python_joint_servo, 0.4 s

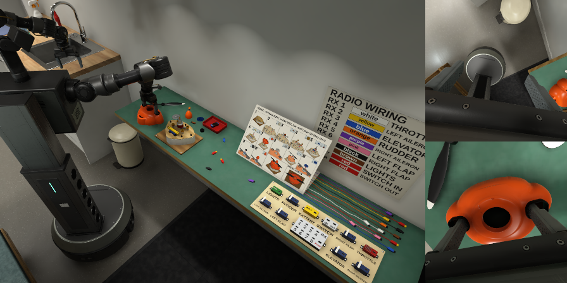R joints -18 104 -1 130 -67 -2 -2, 303 -507 63, 0 0 -100, -74 -68 0, 105. L joints 143 -13 -133 90 -30 52 -159, 484 -41 289, 0 0 -100, 0 -100 0, 110. Torso joints 722. Base. Camera -1130 -772 1113, 72 -7 -69, -9 -100 0
right.servo_j([-0.308, 1.806, -0.026, 2.262, -1.165, -0.036, -0.027])
right.gripper.move(0.105)
left.servo_j([2.501, -0.227, -2.324, 1.568, -0.528, 0.899, -2.776])
left.gripper.move(0.110)
torso.move(0.722)
base.move(0.000, 0.000, 0.000)

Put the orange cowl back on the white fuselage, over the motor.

right.servo_j([0.037, 1.944, -0.255, 2.309, -1.162, 0.136, -0.032])
right.gripper.move(0.101)
left.servo_j([2.501, -0.225, -2.322, 1.573, -0.527, 0.895, -2.774])
